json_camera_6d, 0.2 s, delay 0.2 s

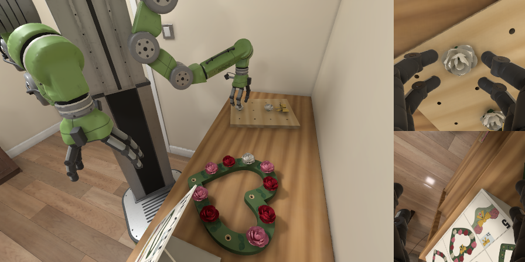R -216 82 439, 9 81 58, 98 -18 10, 126, tips 18 -74 147, 18 74 147, -18 74 147, -18 -74 147. L 223 -152 937, 8 81 59, 62 -50 60, 49, tips 18 33 147, 18 -33 147, -18 -32 147, -18 33 147. Base. Camera 512, -8 -81 -58
{"right": {"position": [-0.216, 0.082, 0.439], "rotation": [-0.183, -0.561, 0.807, 0.979, -0.180, 0.097], "gripper": 0.126, "thumb": [0.018, -0.074, 0.147], "index": [0.018, 0.074, 0.147], "middle": [-0.018, 0.074, 0.147], "ring": [-0.018, -0.074, 0.147]}, "left": {"position": [0.223, -0.152, 0.937], "rotation": [-0.780, -0.315, 0.540, 0.621, -0.499, 0.604], "gripper": 0.049, "thumb": [0.018, 0.033, 0.147], "index": [0.018, -0.033, 0.147], "middle": [-0.018, -0.032, 0.147], "ring": [-0.018, 0.033, 0.147]}, "base": [0.000, 0.000, 0.000]}

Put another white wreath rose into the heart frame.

{"right": {"position": [-0.216, 0.082, 0.439], "rotation": [-0.183, -0.563, 0.806, 0.979, -0.180, 0.097], "gripper": 0.126, "thumb": [0.018, -0.074, 0.147], "index": [0.018, 0.074, 0.147], "middle": [-0.018, 0.074, 0.147], "ring": [-0.018, -0.074, 0.147]}, "left": {"position": [0.225, -0.135, 0.948], "rotation": [-0.780, -0.314, 0.542, 0.621, -0.502, 0.602], "gripper": 0.049, "thumb": [0.018, 0.032, 0.146], "index": [0.018, -0.033, 0.147], "middle": [-0.018, -0.032, 0.146], "ring": [-0.018, 0.032, 0.147]}, "base": [0.000, 0.000, 0.000]}
